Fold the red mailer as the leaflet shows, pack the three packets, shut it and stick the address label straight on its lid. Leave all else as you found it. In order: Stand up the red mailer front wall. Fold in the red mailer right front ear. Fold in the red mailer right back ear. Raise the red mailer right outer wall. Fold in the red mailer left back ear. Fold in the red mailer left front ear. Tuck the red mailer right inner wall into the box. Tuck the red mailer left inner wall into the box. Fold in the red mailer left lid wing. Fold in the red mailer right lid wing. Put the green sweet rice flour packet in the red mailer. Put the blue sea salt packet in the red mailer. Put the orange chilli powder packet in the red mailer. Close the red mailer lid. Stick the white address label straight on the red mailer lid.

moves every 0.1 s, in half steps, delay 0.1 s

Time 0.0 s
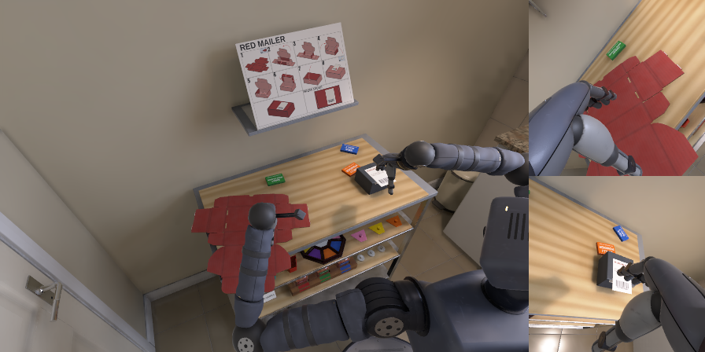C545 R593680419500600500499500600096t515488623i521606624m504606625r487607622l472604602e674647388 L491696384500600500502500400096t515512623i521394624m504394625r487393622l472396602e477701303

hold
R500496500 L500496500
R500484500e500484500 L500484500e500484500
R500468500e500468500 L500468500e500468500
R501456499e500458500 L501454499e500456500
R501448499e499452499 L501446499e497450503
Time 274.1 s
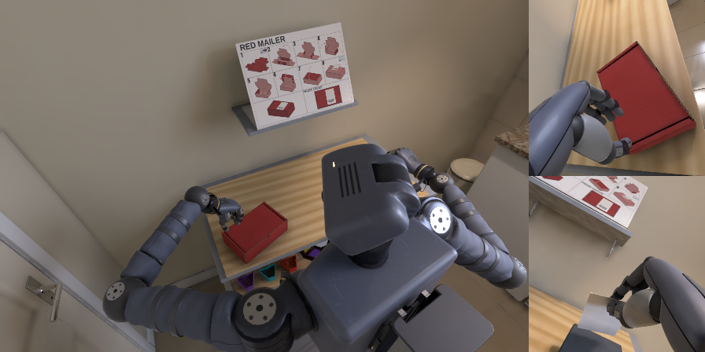C545 R605692458450561561474422557000t515541624i517552625m506545564r490542557l478541552e655692340 L456706395493599493430490429034t515477624i521429625m504428625r487428622l472426609e410659311

R474498501495498497500
R480498502497498497500
R479498503497498497500e517462522
R477498504496500496500e520452528
R473498503496498496500e518452529
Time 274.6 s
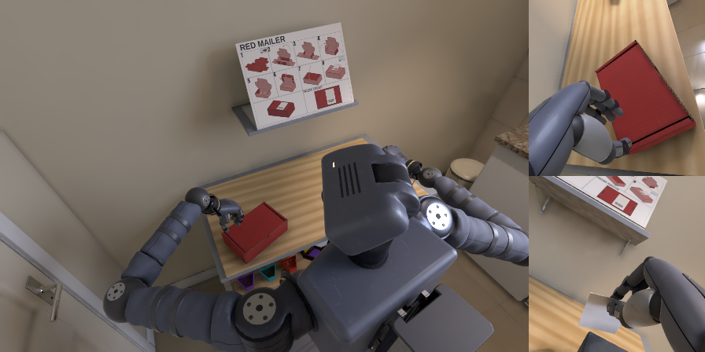C545 R597692459451566557470426560000t515541624i517552625m506545564r490542557l478541552e663679347 L456706395493599493430490429034t515478624i521429625m504428625r487428622l472426609e410659311

R472496501496496498500e506482524
R473498503496498498500e493518517
R462498502496498496500e479552519
R440498502493498493500e467574529
R422496499491496492500e459576544
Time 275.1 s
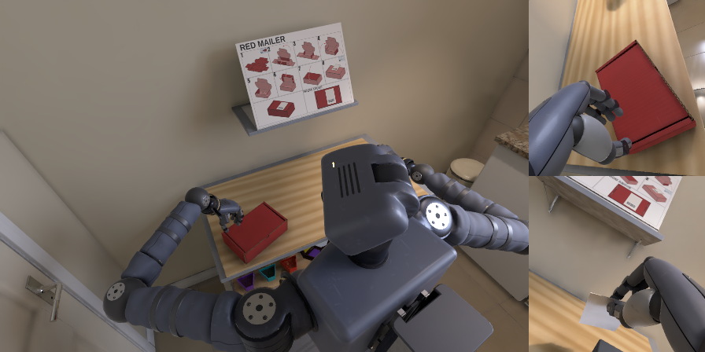C545 R588692459452570553466430562000t515541624i517552625m506545564r490542557l478541552e663678353 L456706395492599493430490429034t515478624i521429625m504429625r487428622l472426609e410659311

R408496496491494492500e457566557
R397494489493494493500e458554567
R393494482495494494500e456544571
R394494476495492494500e452538569
R395496472496490496500
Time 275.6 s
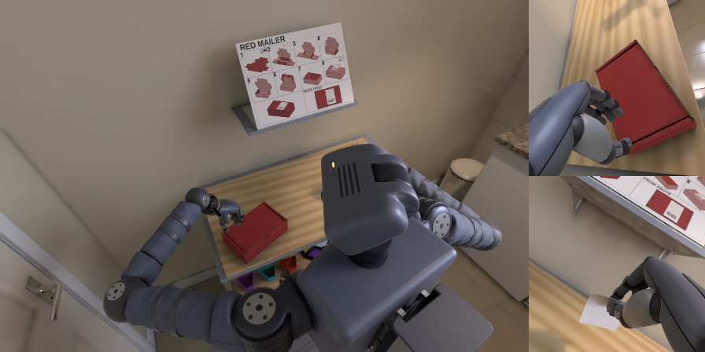C545 R563691457455577545459437565000t515541624i517552625m506545564r490542557l478541552e651695368 L456707395492599493430490429034t515477624i521429625m504429625r487428622l472426609e410659311

R396498467499492499500
R398500460501492501500
R401500454503492503500
R404500449503490503500
R407502446504490504500
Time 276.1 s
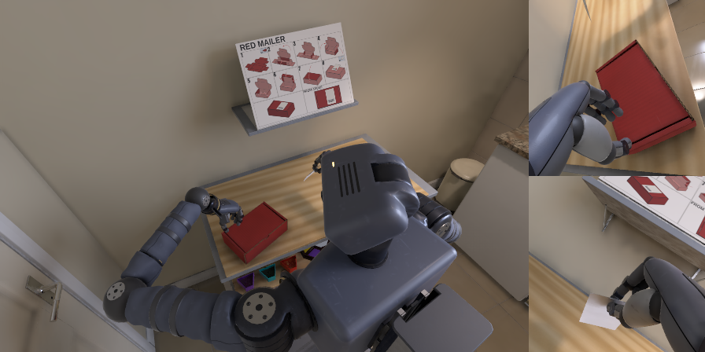C545 R536691448453578541453438563000t515541624i517552625m506545564r490542557l478541552e634707382 L456706395492599493430490429034t515478624i521429625m504428625r487428622l472426609e410659311

R410502441505492509500
R413504435506492510500
R416504430508492512500
R419504427509492513500
R424506423510492515500
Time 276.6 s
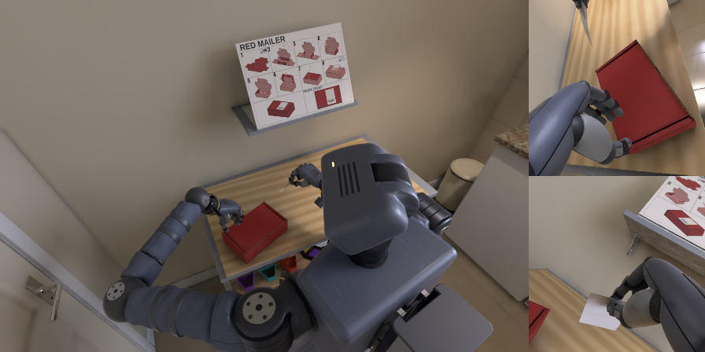C545 R511692432444572541453431556000t515541624i517552625m506545564r490542557l478541552e612721378 L456706395492599493430490429034t515478624i521429625m504429625r487428622l472426609e410659311

R427508420512492516500
R424506423510492515500e446526427
R421506429508492515500e454514458
R424514439506492513500e470506487
R434522449505492509500t503506498i501494498e480502502
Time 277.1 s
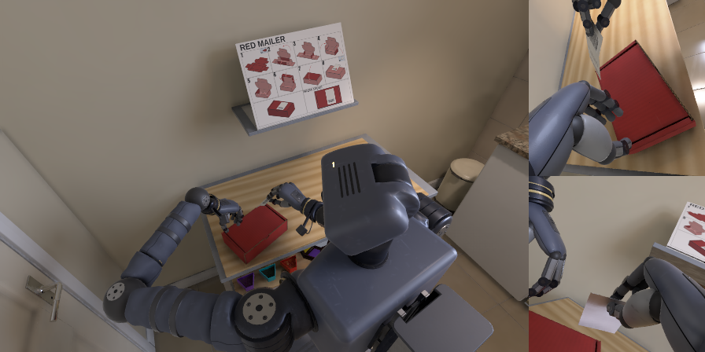C545 R492692414434561543459422547000t515541624i517552625m506545564r490542557l478541552e596729360 L456706395493599493430490429034t515478624i521429625m504429625r487428622l472426609e410659311

R461516471e488500505
R486506491501498501500e497500505
hold
hold
hold
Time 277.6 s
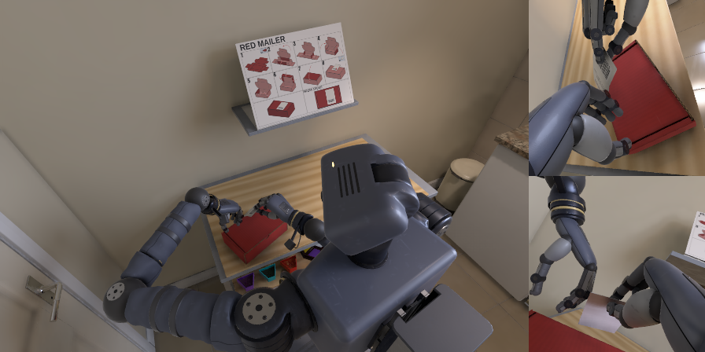C545 R480696405429556543461418542000t515541624i517552625m506545564r490542557l478541552e593729361 L456707395493599493430490429034t515478624i521429625m504429625r487428622l472426609e410659311

hold
hold
R503500500
hold
hold
hold
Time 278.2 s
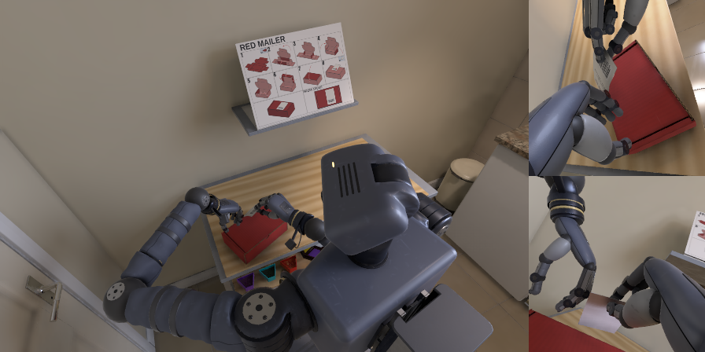C545 R481696405429556542461418542000t515541624i517552625m506545564r490542557l478541552e593729361 L456706395493599493430490429034t515478624i521429625m504429625r487428622l472426609e410659311

R495514507499498501500 L501500499
R495528510499496501500 L501500499500498500500
R507536499499496501500
R519536483
R524538473
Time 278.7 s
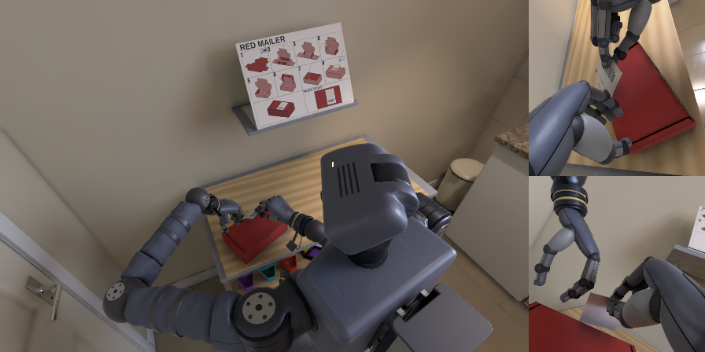C545 R481701405427555540461418542000t515541624i517552625m506545564r490542557l478541552e596729360 L456707395493599493431490429034t515478624i521429625m504429625r487428622l472426609e410659311

R523538474 L508500503
R518542478 L538504528
R515544484 L568510552
R512538492 L573520555
R507526496 L557528543
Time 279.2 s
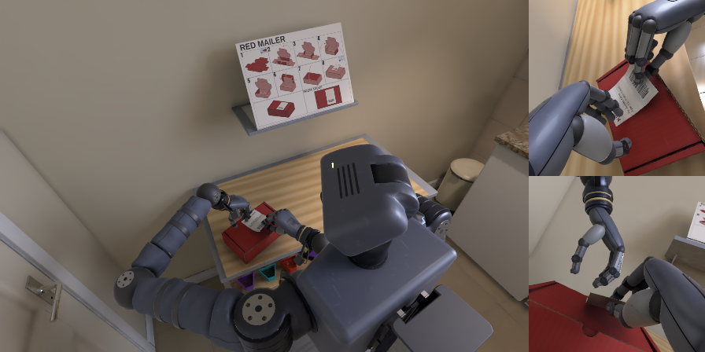C545 R486712399427555540461418542000t515541624i517552625m506545564r490542557l478541552e603728345 L466708402493599493430490429034t515478624i521429625m504428625r487428622l472426609e412660319

L530536522500500500500
L510540505
R499500499 L499538499e503512500
L500530500
L497524497
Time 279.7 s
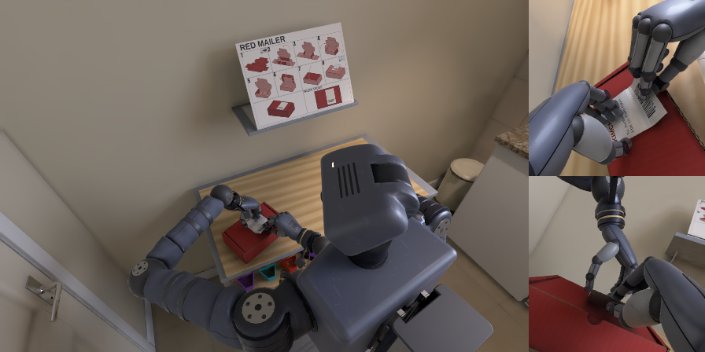C545 R487715399427555540461418542000t516540624i517552625m506545564r490542557l478541552e604728342 L472716407493600493430490429032t515478624i521431625m504430625r487428622l472426609e416665327

L495522497i500496501
Lm500496501
Li500494501
Rt502505499i501496499 Li500493502m500495502
R497494503t500502500i500499500
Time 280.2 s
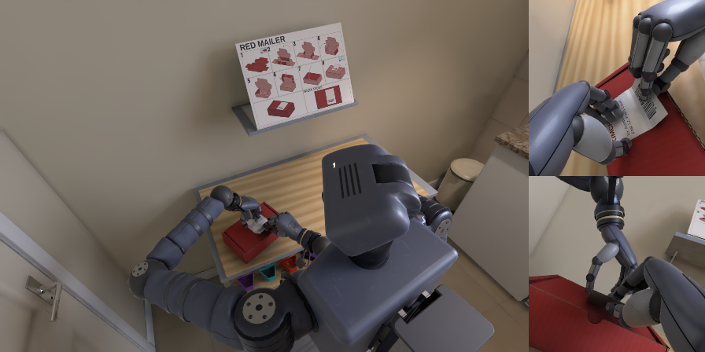C545 R487715399427555540461418542000t516540624i517552625m506545564r490542557l478541552e604728341 L472716407494600494430492429031t515477624i521432624m504431624r487428622l472426609e416665326

R496490504t500499500i500501500 Li500492502m499495502
Rt500498500i499502500 Li500492502m499494502
Rt501497499i500504499 Li500491502
Rt501497499i499505500
R500500503t501494499i499508500m500500502r500498503l500500502 Li500490502m500494502
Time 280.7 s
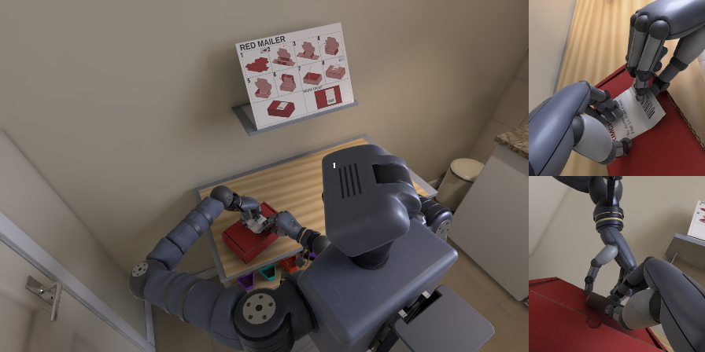C545 R486713399427555540461418542000t515536625i516554625m506545564r490542557l478541552e603728343 L472716407494600494430492429032t515477624i521431624m504430624r487428622l472426609e416665326

Rt501494500m500497505r500498504l500500503
Rt500495500r501498504l500499504 Li500489502
Rm500499504r501498503l501498505 Lm500494502
Ri500501500r500500502l501498503 Lm500494503
Rm500500502r500500502l501499503 Li500488502m500494503
